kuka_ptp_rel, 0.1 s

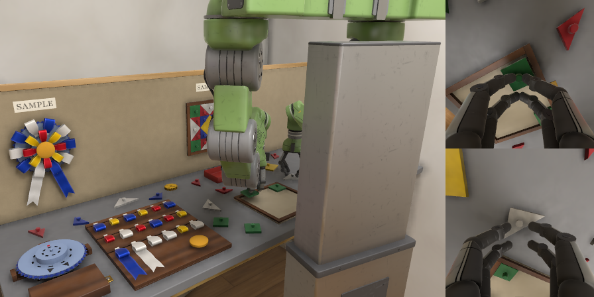R joints 12 -12 71 35 142 115 -96, 509 -289 898, 0 0 -100, -69 -72 0, 28, tips 18 -21 146, 18 22 146, -18 22 147, -18 -22 146. L joints -37 -5 39 75 126 140 -32, 408 -52 911, 0 0 -100, 96 -26 0, 8, tips 18 10 146, 18 -14 146, -18 -6 146, -18 5 146. Torso joints 798. Base. Camera -634 553 1452, 86 -40 -31, -41 -91 0

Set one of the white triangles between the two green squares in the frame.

R: PTP_REL {A1 0.00, A2 0.24, A3 -0.58, A4 -0.10, A5 0.27, A6 -0.52, A7 0.25}
R: GRIP(20.2)
R: SET_thumb({thumb_x 0.0, thumb_y 2.5, thumb_z 0.0})
R: SET_index({index_x 0.0, index_y -1.6, index_z 0.0})
R: SET_middle({middle_x 0.0, middle_y -0.9, middle_z 0.7})
R: SET_ring({ring_x 0.0, ring_y 1.3, ring_z 0.0})
L: PTP_REL {A1 -0.02, A2 0.24, A3 -0.97, A4 0.10, A5 0.86, A6 -1.20, A7 0.88}
L: GRIP(0.0)
